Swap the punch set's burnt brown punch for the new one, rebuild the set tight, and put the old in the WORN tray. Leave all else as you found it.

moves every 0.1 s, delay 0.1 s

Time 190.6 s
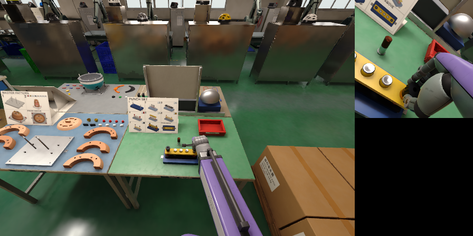C541 R529694393498600499517501599021t515531621i522565623m504567623r488560619l472562607e532639341

R502499501500563498500
R503499500500564498500
R503499500500563498500
R503499499499564499500
R502499499499563500500
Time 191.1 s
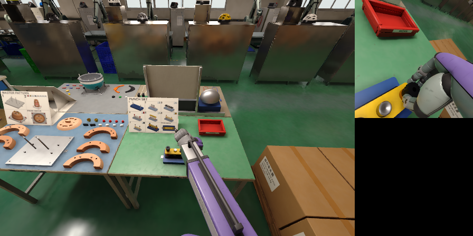C541 R529694394499600501593500537021t517530621i522565623m504566622r488560619l472562607e513640356

R502499498499562500500t499513496m501495499
R502498498499555500500t499506498i499495499m500498499
R502498498498541500500t500501500i500501500m500501500
R501499498499514500500t500500499r500501500l500501500
R500499499499484500500t500500499i500501500m500501500
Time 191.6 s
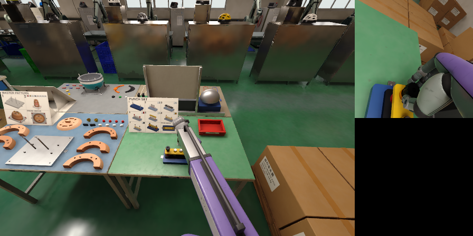C541 R530694394500600501585500447022t517528622i522565623m504567622r488560619l472562607e511640380

R500499499500458500500i500501500m500501500r500502500l500502500
R500499499500444500500t500499500i500502500m500503500r500503500l500503500
R500499499501437500500t500495500i500507500m500506500r500507500l500507500
R499499499501436500500t498492501i499508500m500507501r500512500l500512500
R499498499501436500500r500511500
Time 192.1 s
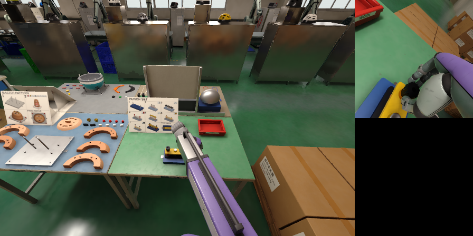C541 R529694394499600499600501504029t517526621i522569623m504570622r488564619l472566607e510640365

R499498498501435500500t498497500m500502500
R500498498501435500500l500503500
R500498498502436500500
R501498498502437501500
R501498498502441501500
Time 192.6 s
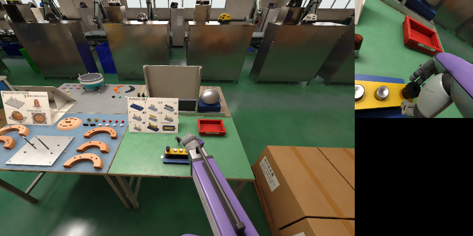C541 R529694393500600498546502589040t515520621i521575623m504575623r488575619l472577607e525639344

R502497499502443501500
R502497499502445501500
R503497500502444501500
R503498500501441501500
R502498500501437501500
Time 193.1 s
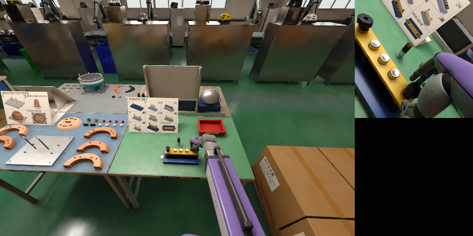C541 R528694393501600498457502590040t515520621i521575623m504575623r488575619l472577607e544639345

R502498500501436502500
R502499500501436502500
R503499500500436501500
R503499501500436500500
R503499501499436500500
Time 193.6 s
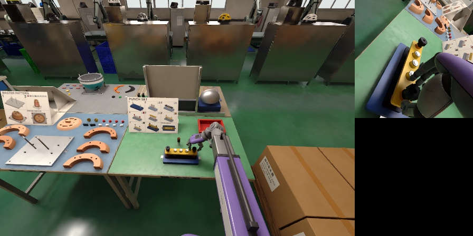C541 R529694392500600500400500509040t515520621i521575623m504575623r488575619l472577607e555640368

R502499501499439500500t500502500i500497500m500498500r500498500l500497500
R501499501499447500500t500505500i500494500m500495500r500495500l500494500
R501499501500457500500t500508500i500491500m500492500r500491500l500491500
R501499500500475500500t500510500i500494500m500490500r500490500l500492500
R501499500500489500500i500494499m500495500r500495500l500494500
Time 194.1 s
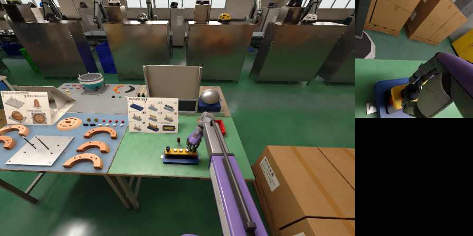C541 R529694393500600500432500426030t515525621i521570623m504570623r488570619l472571607e546640391

Rt500497500i500495499m500496500r500496500
Rt500505498m501499499r500496500l500496500
Rt501512496i499494499m501497498
R501499499500512500500t501513496
R501499499500531500500i499494499m500497499
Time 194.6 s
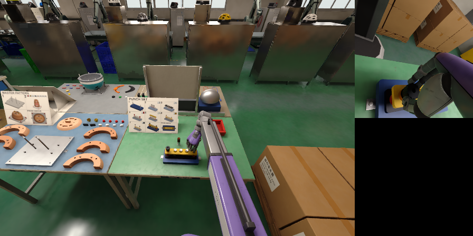C541 R530694393500600500439500421023t515528621i521565623m504566622r488561619l472563607e545640392

R500499498500549500500m500496499r500499500
R500499498500558500500t501512497i500493499
R499499498501562500500t501513496i500492498m500495498
R499499499501563500500t502515495i499491498
R499499499501564500500t502516495i499491498m500494499
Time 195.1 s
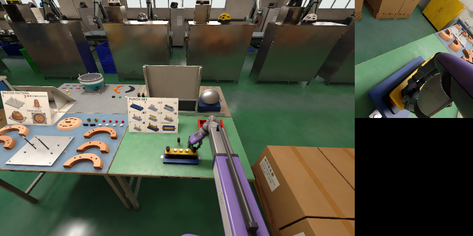C541 R529694393501600499402501482022t515528621i522565623m504566623r488560619l472563607e554640377

R500499499501564501500m500495499
R500499499502564500500
R500499499502564500500
R500499499501561499500
R500499500501559499500
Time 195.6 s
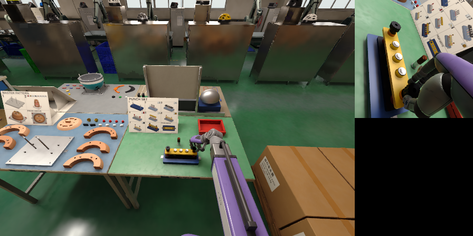C541 R529694393500600499444501583021t515530621i521565623m503567623r488560619l472563607e546639346

R500500500501556499500t502514495i499490497m501492497
R500500500501555499500
R501499500501555499500
R501499500501558498500
R501499500500561498500
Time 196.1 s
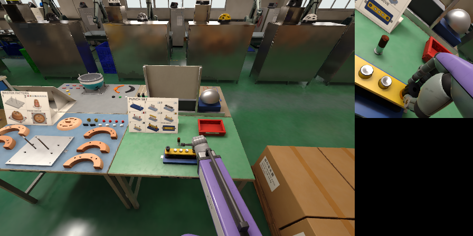C541 R528694393498600499523501597021t515530621i521566623m504567623r488560619l472563607e531639342

R502499500500563498500
R502499500500564499500
R502499499500563499500
R502499499499564499500
R502499499499563499500
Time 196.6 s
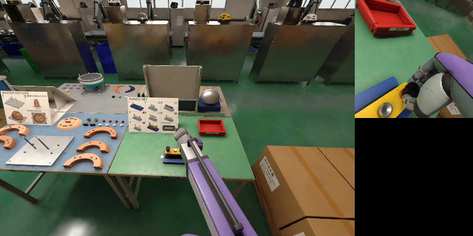C541 R529694394499600501595501531021t517530621i521566623m504567623r488560619l472563607e512640357

R502499499499561499500t499510497i499492499m500495499
R502499498499552500500t500504499i500497500m500499500
R501499498499535500500t499500500i500501500m500501500
R501499498499505500500t500499500r500501500l500501500
R500499499499476500500i500501500m500501500r500502500l500502500
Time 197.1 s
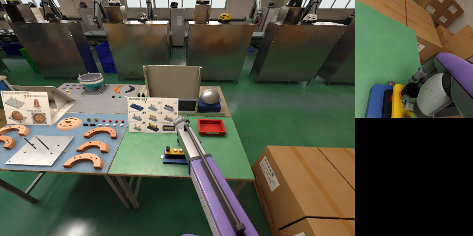C541 R530694394500600501584500446023t517528621i522566623m504567623r488560619l472563607e511640381

R500499499500453500500i500501500m500501500
R500499499500442500500t500498500i500503500m500504500r500504500l500504500
R500499499500436500500t499493500i500508500m500507500r500509500l500509500
R500498499501435500500t498492500i500507500r500511500l500511500
R499498498501435500500t498494500i500504500m500504500r500510500
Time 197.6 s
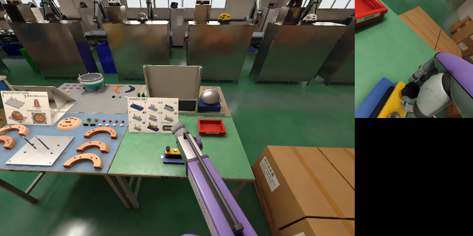C541 R529695394500600499598501520034t517524622i522573623m504573623r488567619l472570608e512640359

R500498498501435500500t499498500l500505500
R500499498501434500500
R501498498502436501500
R501498498502439501500
R501497498502442501500
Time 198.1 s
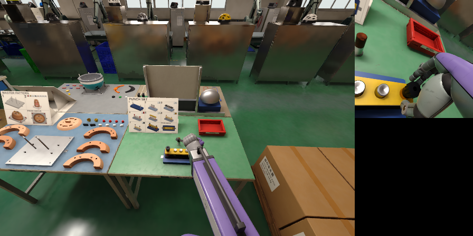C541 R528695393500600498541502591040t515520622i522575623m504575623r488575619l472577607e526640343

R502497499502444501500
R502497500502444501500
R503498500502443501500
R502498500502440501500
R503498500501437501500
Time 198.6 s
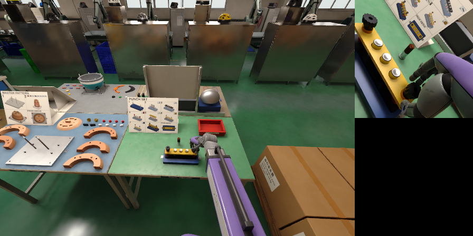C541 R528695393501600498452502587040t515520622i522575623m504575623r488575619l472577607e545639346

R503498500501436501500
R503499500500436501500
R502499500500436501500
R503499501499436501500
R503499501499435501500
